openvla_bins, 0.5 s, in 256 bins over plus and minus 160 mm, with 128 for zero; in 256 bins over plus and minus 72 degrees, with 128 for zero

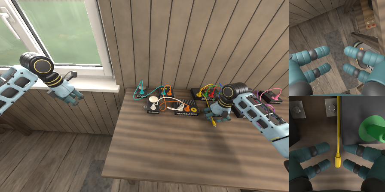R 388 134 623, 0 71 70, 99 8 -8, 21, tips 19 -19 109, 19 19 109, -19 19 109, -19 -20 109. L -339 29 534, 7 62 78, 91 28 -31, 22, tips 19 19 109, 19 -19 109, -19 -19 109, -19 19 109. Base. Camera 528, 0 -74 -68

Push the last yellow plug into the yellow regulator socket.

127 135 135 128 128 128 51 128 128 128 128 128 128 128 128 128 128 128 128 128 128 128 128 128 128 50 128 128 128 128 128 128 128 128 128 128 128 128 128 128 128
